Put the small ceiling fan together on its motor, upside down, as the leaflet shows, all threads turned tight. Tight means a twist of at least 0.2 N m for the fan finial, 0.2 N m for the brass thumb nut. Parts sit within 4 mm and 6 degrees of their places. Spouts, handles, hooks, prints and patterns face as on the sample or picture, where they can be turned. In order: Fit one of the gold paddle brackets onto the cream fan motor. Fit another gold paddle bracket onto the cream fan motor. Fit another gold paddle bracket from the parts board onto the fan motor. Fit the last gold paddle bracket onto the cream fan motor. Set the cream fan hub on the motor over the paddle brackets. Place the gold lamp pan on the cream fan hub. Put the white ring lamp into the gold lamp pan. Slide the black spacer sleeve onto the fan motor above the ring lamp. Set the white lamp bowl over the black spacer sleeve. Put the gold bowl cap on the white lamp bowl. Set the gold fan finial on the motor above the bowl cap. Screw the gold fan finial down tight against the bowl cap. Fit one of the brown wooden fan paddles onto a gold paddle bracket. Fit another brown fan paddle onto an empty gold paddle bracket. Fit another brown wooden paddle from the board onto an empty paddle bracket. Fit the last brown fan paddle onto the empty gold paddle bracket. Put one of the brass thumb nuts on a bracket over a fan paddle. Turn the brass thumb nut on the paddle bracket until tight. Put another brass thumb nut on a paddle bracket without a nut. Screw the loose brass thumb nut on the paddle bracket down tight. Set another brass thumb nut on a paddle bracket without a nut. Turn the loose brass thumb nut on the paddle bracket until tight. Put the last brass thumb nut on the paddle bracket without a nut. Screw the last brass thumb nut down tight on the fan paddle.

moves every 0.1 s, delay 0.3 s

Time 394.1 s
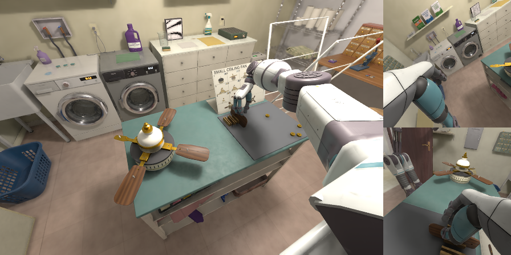C546 R582643423516592463408500460015t521540653i534576655m510576655e594564353 L352531265500600500543500410119t521514652i530370654m506370654e347547153 E475546

R500501500t500501500i500499500m499498500
R500502500499500500500t501504499i499497499m499497499
R499504500t500501500i500499500m500499500
R499506500
R499506500
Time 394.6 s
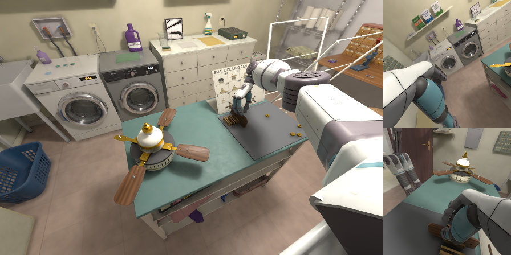C546 R582643423516592463408500460014t521541653i534575655m509575655e593564353 L352531265500600500543500410119t521514652i530370654m506370654e347547153 E475546

R500505500
R500505500
R500505500
R500506500
R500505500
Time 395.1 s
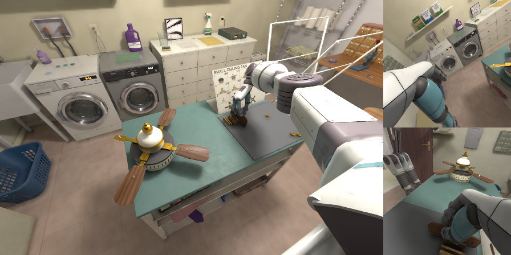C546 R582646423516591463408500460013t521541653i534575655m509574655e590566354 L352531265500600500543500410119t521514652i530370654m506370654e347547153 E475546

R499506500
R500505500
R500504500
R501503500
hold
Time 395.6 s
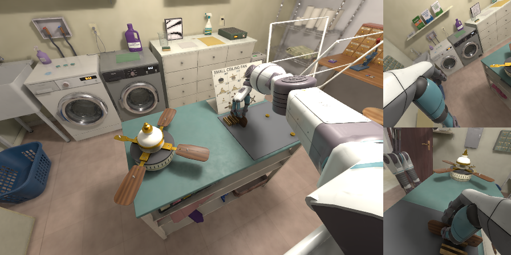C546 R582648423516591463408500460013t521541653i534575655m509574655e587568354 L352531265500600500543500410119t521514652i530370654m506370654e347547153 E475546

hold
hold
Rt500501500i500498500m500498500
Rt500504500i500494500m500494500
hold
Rt500504501i500494500m500494500
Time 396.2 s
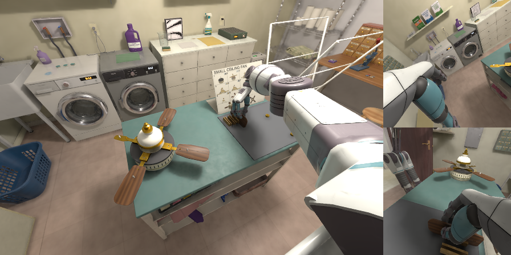C546 R582650423516591463408500460013t521541653i534575655m509574655e585569354 L352531265500600500543500410119t521514652i530370654m506370654e347547153 E475546

Rt500504500i500494499m500494499
Rt500500499i500499500m500499500
Rt501507497i499497498m499497498
Rt501514495i498495498m499495497
Rt502518494i498492497m499492496
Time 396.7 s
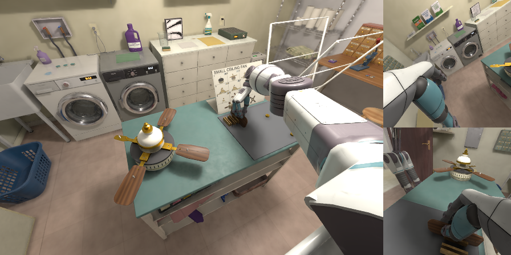C546 R582650423516591463408500460002t521545654i534567655m510567655e585569354 L352531265500600500543500410119t521514652i530370654m506370654e347547153 E475546

R500496500
R500492500
R500483501
R500476500
R500470500
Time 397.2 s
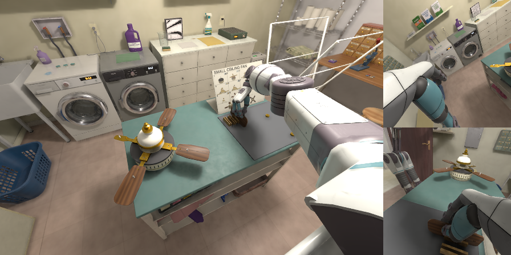C546 R582649423516591462408500460000t521547652i534567654m509567654e586569354 L352531265500600500543500410119t521514652i530370654m506370654e347547153 E475546

R501468500
R500467500e519479496
R500468500500500500500e517479497
R500474500e513484497
R500482500e507491498
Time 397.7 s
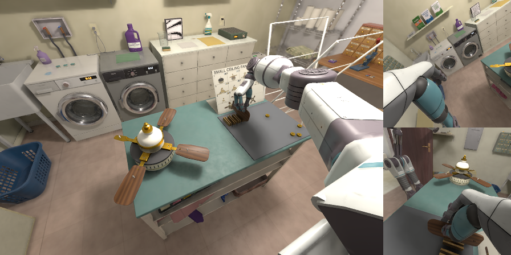C546 R582636423517591463408500460000t521547652i534567654m509567654e595562353 L352531265500600500543500410119t521514652i530370654m506370654e347547153 E475546

R500491500e503496499
Re500499499
R500501500
hold
hold
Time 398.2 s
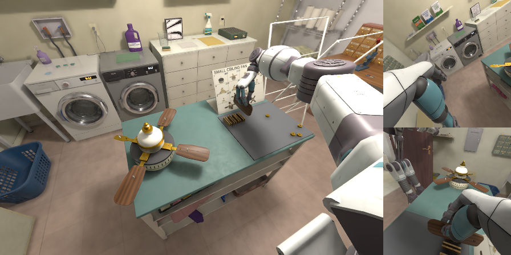C546 R582626423517591463408501460000t521547652i534567654m509567654e601554351 L352531265500600500543500410119t521514652i530370654m506370654e347547153 E475546

hold
R498497500501501500500
R496495499502503498500
R490493498503509495500
R481492495505516491500
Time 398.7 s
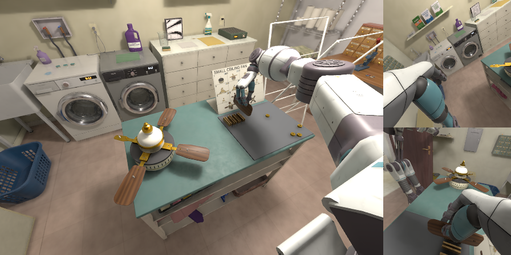C546 R582626423517591463408500460000t521547652i534567654m509567654e601555351 L352531265500600500543500410119t521514652i530370654m506370654e347547153 E475546

R463490492507523487500
R447488488507527484500e533479483
R435487486505528483500e517480491
R429488486504527484500e503482499
R427490487502525485500e490486506
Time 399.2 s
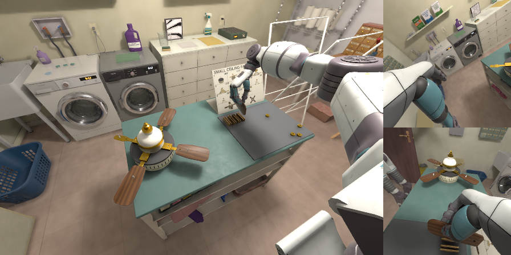C546 R574623421521591465403515480000t521547652i534567654m509567654e613550346 L352531265500600500543500410119t521514652i530370654m506370654e347547152 E475546

R427492486500523486500e479487512
R429491486499522486500e471488516
R429491487498521487500e463487519
R430493487497521488500e457489520
R429493487496520488500e452490519
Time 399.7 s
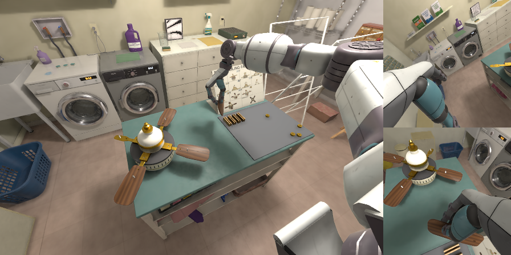C546 R536617414531585456414545526000t521547652i534567654m509567654e612541347 L352531265500600500543500410119t521514652i530370654m506370654e347547153 E475546

R430493487495519489500e447491518
R430495487494519489500e443493517
R431495487493520490500e441495514
R431498486492520490500e439499512
R431496487492519491500e438500508
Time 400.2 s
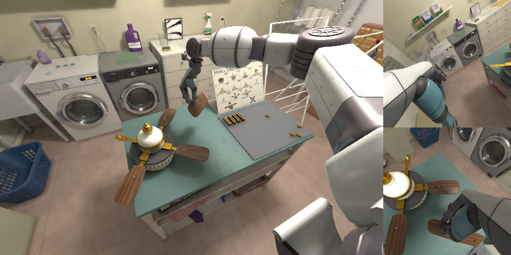C546 R501613407529574439439563548000t521547652i534567654m509567654e590536357 L352531265500600500543500410119t521514652i530370654m506370654e347547153 E475546

R432499486491519492500e436503506
R432499487490519493500
R432500487489520493500
R433503486489521493500
R433503486488521494500e439516492
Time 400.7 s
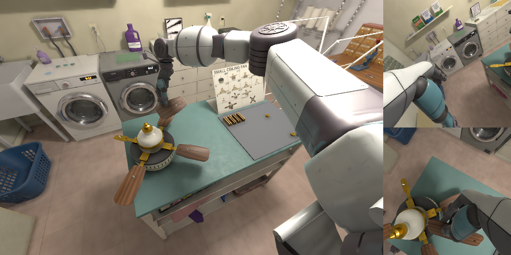C546 R465611399516559421469579553000t521547652i534567654m509567654e558535362 L352531265500600500543500410119t521514652i530370654m506370654e347547153 E475546

R434506485487522496500e442519489
R434510484485523497500e443524485
R436514485484525499500e451530484
R438520485483526500500e458534483
R448529487482527501500e476537487
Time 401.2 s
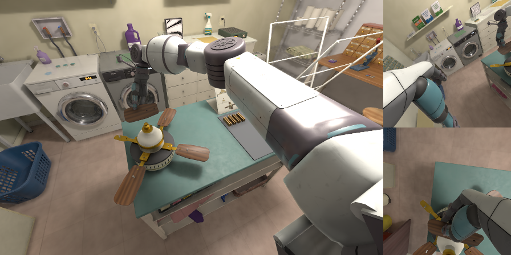C546 R430612392489540409496591540000t521547652i534567654m509567654e526543359 L352531265500600500543500410119t521514652i530370654m506370654e347547153 E475546

R459535489483526503500e492538491
R474542493487522504500e504541494
R486543496491516504500e507540493
R495539498495509502500e501532492
R499531499498504501500
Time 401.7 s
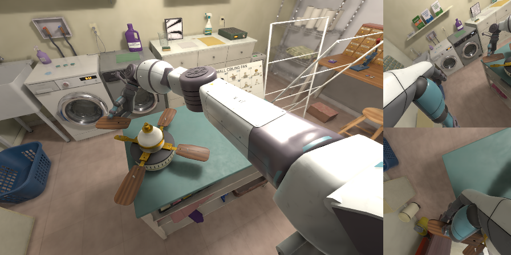C546 R401624385449512415506599511000t521547652i534567654m509567654e508560351 L352531265500600500543500410119t521514652i530370654m506370654e347547153 E475546

R499520501
R500515500
R500508500
R501503501
hold
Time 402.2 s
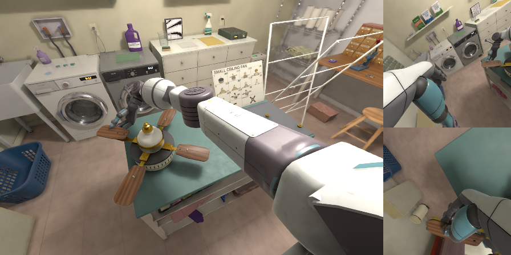C546 R398639385440505420504600503000t521547652i534567654m509567654e506574347 L352531265500600500543500410119t521514652i530370654m506370654e347547153 E475546

hold
hold
R500501500
R500503499500500499500
R500504499
R500505500
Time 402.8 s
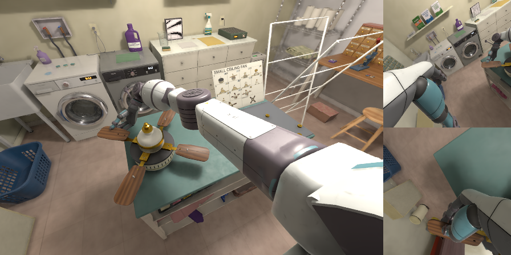C546 R398641385440505420504600504000t521547652i534567654m509567654e505576346 L352531265500600500543500410119t521514652i530370654m506370654e347547153 E475546

R500506500
R500506500
R500505500
R500505501
R500506500
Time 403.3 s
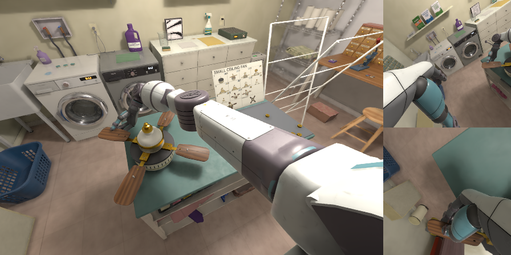C546 R398643385440506420505600504000t521547652i534567654m509567654e503577344 L352531265500600500543500410119t521514652i530370654m506370654e347547153 E475546

R500506500
R500505500
R500505500
hold
hold
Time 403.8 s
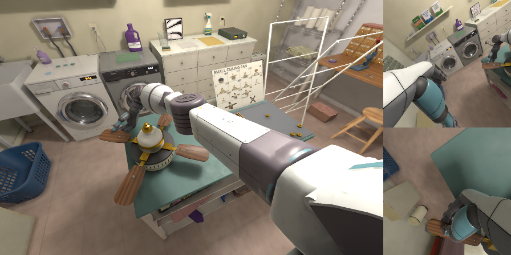C546 R398646385440506420505600504000t521547652i534567654m509567654e499578342 L352531265500600500543500410119t521514652i530370654m506370654e347547153 E475546

hold
hold
Rt500508498i499496499m499496498
Rt499500500i500499500m500499500
Rt500499500i500501500m500501500
R500500501
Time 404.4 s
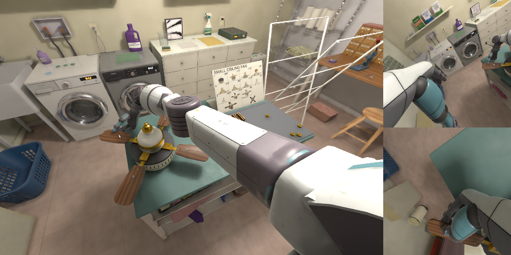C546 R398647385440506420505600504000t521547652i534567654m509567654e496579340 L352531265500600500543500410119t521514652i530370654m506370654e347547153 E475546

R502500503t500500499i500502500m500501500
R504500504t500499500m500501500e486500491
R504500503t500495500i500505500m500506500e489500493
Rt500492500i500508499m500509499
Rt500494500i500507500
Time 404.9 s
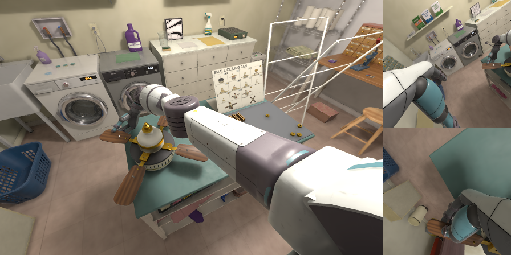C546 R399647385440506421505600504004t521544653i534568655m509569655e494579339 L352531265500600500543500410119t521514652i530370654m506370654e347547153 E475546

Rm500504500
Rt500501501
R499500502501501499500t500499501i500503500m500502501e512498508
R500499505503502498500m500502500e534495522
R504498508506504495500e550491531
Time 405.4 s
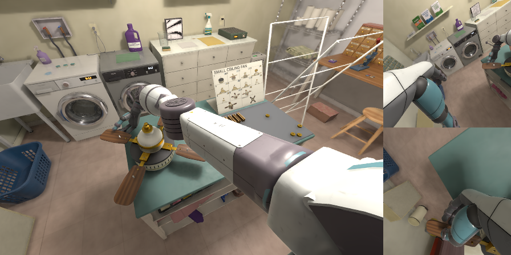C546 R400647386440506420505600504019t521537653i534576655m509577654e491579337 L352531265500600500543500410119t521514652i530370654m506370654e347547153 E475546

R506497511509506493500
R505495513511508491500
R505496513512508490500
R503497512511507490500
R502497511510506491500
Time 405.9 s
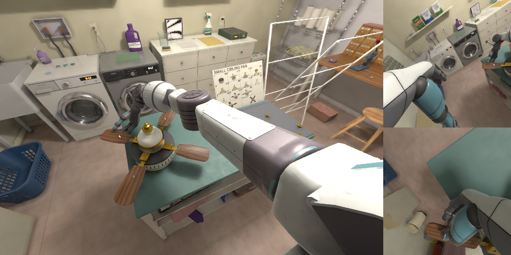C546 R400647389437515424511599511022t521537654i534579655m509579654e507575347 L352531265500600500543500410119t521514652i530370654m506370654e347547152 E475546

R501495509508505491500
R502490506507504492500
R500481503508503491500
R500474501510503489500
R499472501510503489500e497461504
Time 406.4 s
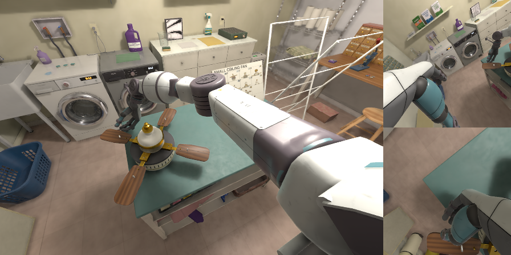C546 R402646395433539437529592525022t521537654i534579655m509579654e517566353 L352531265500600500543500410119t521514652i530370654m506370654e347547153 E475546

R500479501508502491500e495469502
R500489501505501494500
hold
R500498501500500499500
hold
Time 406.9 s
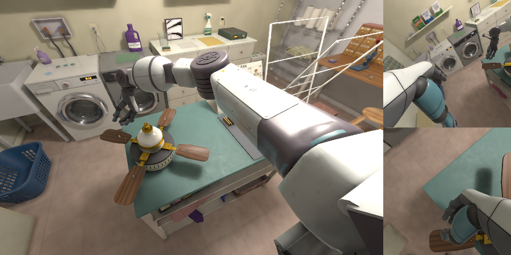C546 R402637397437556447544583536022t521537654i534579655m509579654e517550356 L352531265500600500543500410119t521514652i530370654m506370654e347547153 E475546

hold
hold
hold
R499501500
R499501499
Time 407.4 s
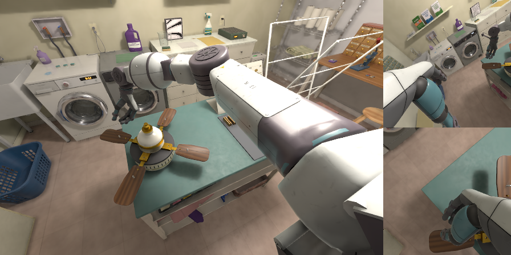C546 R402635397439560448547580538022t521537654i534579655m509579654e516548356 L352531265500600500543500410119t521514652i530370654m506370654e347547152 E475546

hold
hold
hold
R501495500t501497500i500503500m500503500
R503490501501498499500t501494500i500506500m500506500
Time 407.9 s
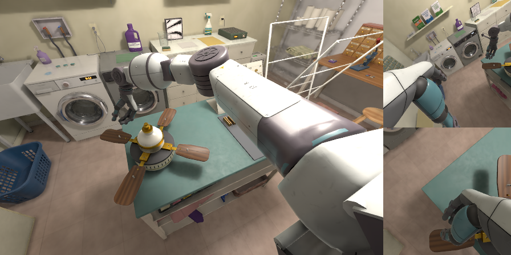C546 R402635397439560448547580538022t521537654i534579655m509579654e516548356 L352531265500600500543500410119t521514652i530370654m506370654e347547153 E475546

R512486504503493497500t500493500i500506500m500506500
R524487506505488495500
R541490509506484494500m500502500e522481507
R555493511507482494500e534480510
R564496513507483494500e545480510
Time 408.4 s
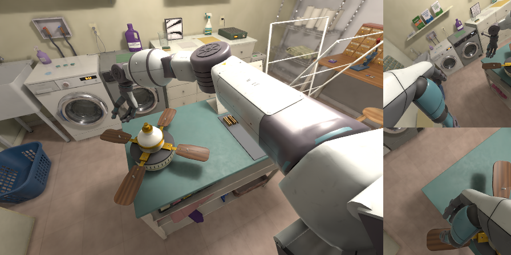C546 R405631398444563447547577543034t521531654i534585655m509585654e517546356 L352531265500600500543500410119t521514652i530370654m506370654e347547153 E475546

R568499514507484495500e550483509
R570501514507485496500e553485507
R570501513506485496500e555487504
R570502512506486496500e554488502
R569504512506487497500e553491500
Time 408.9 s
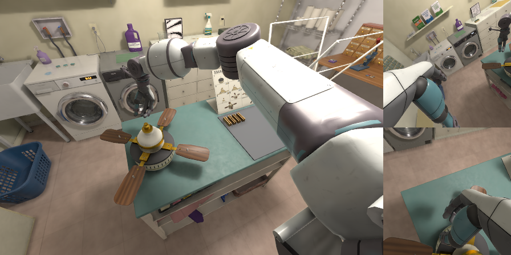C546 R435629403467575442538567564036t521530654i534586655m509586654e536536361 L352531265500600500543500410119t521514652i530370654m506370654e347547153 E475546

R569503513506488498500e554491497
R570504513506488498500e554493494
R571506512506488498500e554495492
R570505513506489498500e554497490
R570505512506489498500e554499487
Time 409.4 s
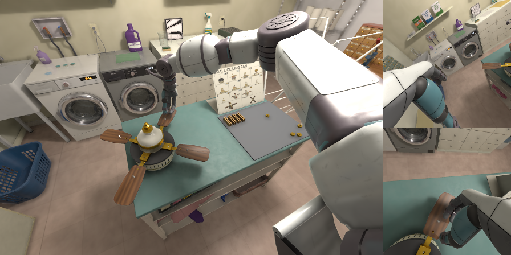C546 R472631410484582446525557579036t521529654i534586655m509586654e564531361 L352531265500600500543500410119t521514652i530370654m506370654e347547153 E475546

R570505512506489499500e553500485
R570505512506489499500e552500482
R571508512506489499500e551504480
R570506513506489500500e550505478
R570506512506489500500e548505476
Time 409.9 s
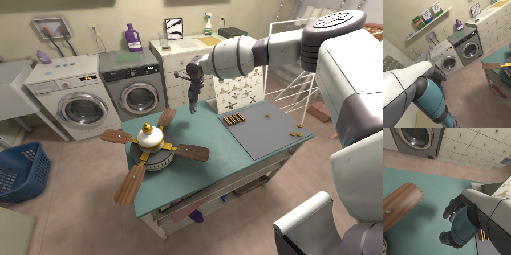C546 R508634416496588453509547588036t521529654i534586655m509586654e592529355 L352531265500600500543500410119t521514652i530370654m506370654e347547153 E475546

R570508512506489500500e547508474
R570508512506489501500e547515471
R571509511506489501500e545519470
R571507512506488501500e542515468
R571509511506488502500e535512472
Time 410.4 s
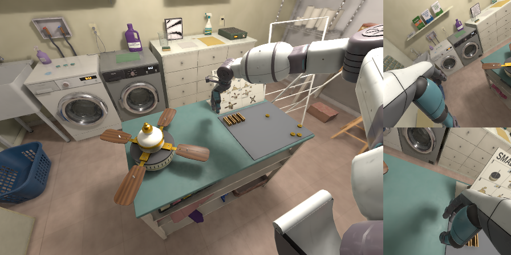C546 R544637422505593463491537593036t521529654i534586655m509586654e617531344 L352531265500600500543500410119t521514652i530370654m506370654e347547153 E475546

R571508512507488502500e532509472
R571510512507488502500e528509473
R570510512507487502500e524510475
R571510512507487503500e519509479
R571512510507486504500e515509483
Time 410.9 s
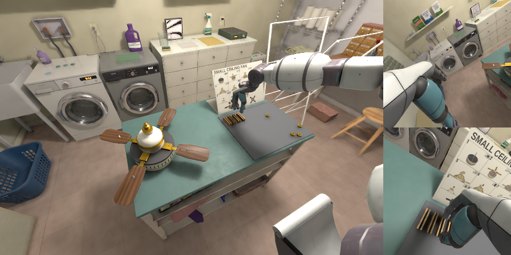C546 R580642428509596475471526592036t521529654i534586655m509586654e636538329 L352531265500600500543500410119t521514652i530370654m506370654e347547153 E475546

R567511511507486504500
R561513509507485504500
R554513509508485504500
R548514508508484505500
R536515506506486505500
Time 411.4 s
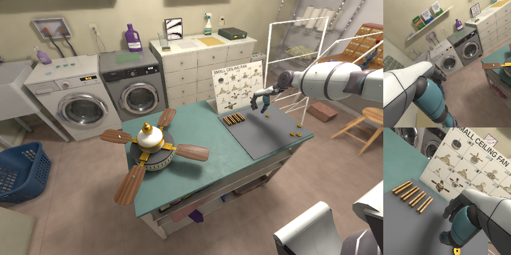C546 R615648435507599489449514585036t521529654i534586655m509586654e645544320 L352531265500600500543500410119t521514652i530370654m506370654e346547153 E475546

R523516504505489504500
R510515502503494502500
R503514500
R500510499
hold
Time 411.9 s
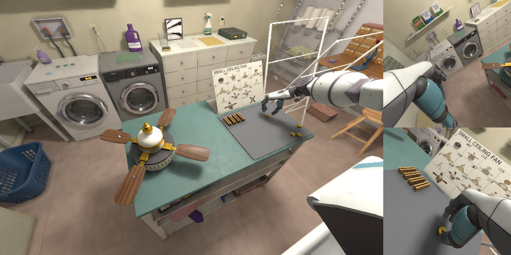C546 R634654438501600499431501572036t521529654i534586655m509586654e643552321 L352531265500600500543500410119t521514652i530370654m506370654e346547153 E475546

R500501500
hold
hold
hold
hold
R500500501
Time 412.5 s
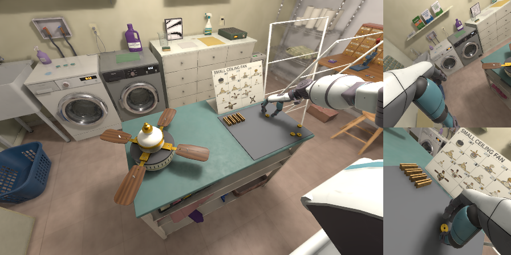C546 R635658438501600501430500571036t521529654i534586655m509586654e641555323 L352531265500600500543500410119t521514652i530370654m506370654e347547153 E475546

hold
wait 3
R501501500500499500500
R501503501
R501505501e498507501
R501506501e499508500
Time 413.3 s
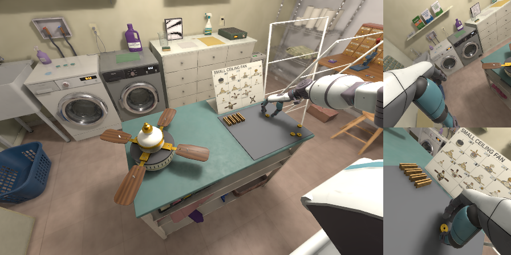C546 R635658438501600501430500571036t521529654i534586655m509586654e641555323 L352531265500600500543500410119t521514652i530370654m506370654e347547153 E475546

R501506500e499508500
R500505501e498506501
R500505500e499505500
R500507499e499506500
R499505500
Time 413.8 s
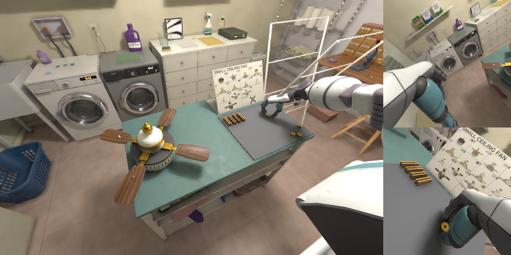C546 R635660438501600500429500570036t521529654i534586655m509586654e640558323 L352531265500600500543500410119t521514652i530370654m506370654e347547153 E475546

R500503500
R500503500
R500502500
R500500500
hold
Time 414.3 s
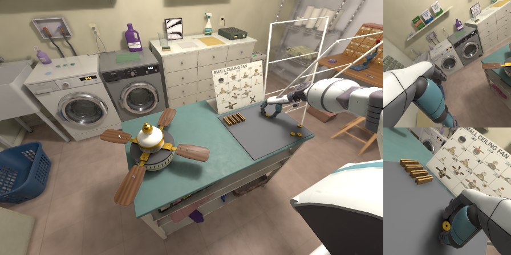C546 R635663438501600501429500570036t521529654i534586655m509586654e640560323 L352531265500600500543500410119t521514652i530370654m506370654e347547153 E475546

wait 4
Rt500504500i500498500m500498500
Rt500507500i500495500m500495500
hold
Rt500506500i500495500m500495500
Rt500505500i500495500m500495500
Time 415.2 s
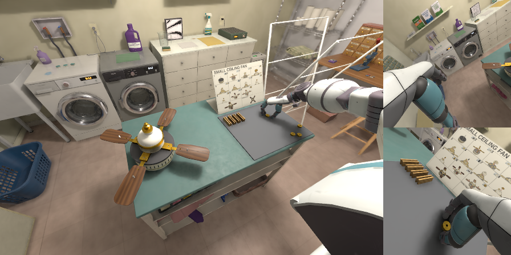C546 R635663438501600501429500570034t521531654i534585655m509585654e640560323 L352531265500600500543500410119t521514652i530370654m506370654e347547153 E475546

Rt500505500i500495500m500495500
Rt500506500i500495500m500495500
R500501500t500502499i500499500m500499500
Rt501506498i499498499m500499499
Rt501509497i499497498m500497498
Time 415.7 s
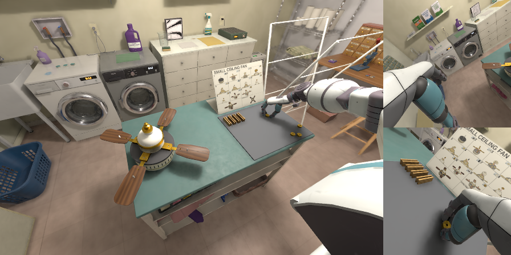C546 R635663438501600501429500570019t521538654i534577655m509578655e640560323 L352531265500600500543500410119t521514652i530370654m506370654e347547153 E475546

R500500500t501511497i499495498m499496498
R500497500
R500493500
R500486500
R500483500t501509498
R500484500
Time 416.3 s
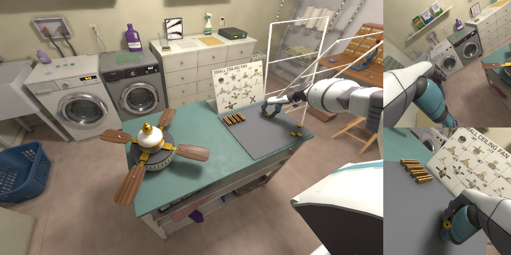C546 R635662438501600500429500570017t521540653i534577654m509577654e640560323 L352531265500600500543500410119t521514652i530370654m506370654e347547152 E475546

R500489500
R500495500
hold
hold
hold
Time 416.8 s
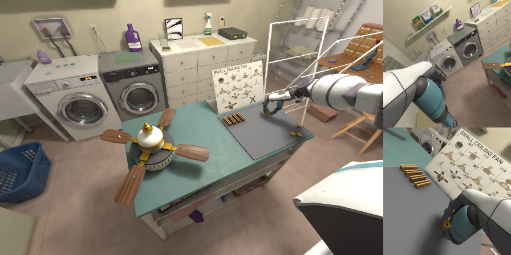C546 R635655438501600501429500570017t521540653i534577654m508577654e642557321 L352531265500600500543500410119t521514652i530370654m506370654e347547153 E475546

R499494499500499500500
R496488497500497500500
R486483492500491500500
R475482484500485500500
R460482475500482500500
R449482468500481500500
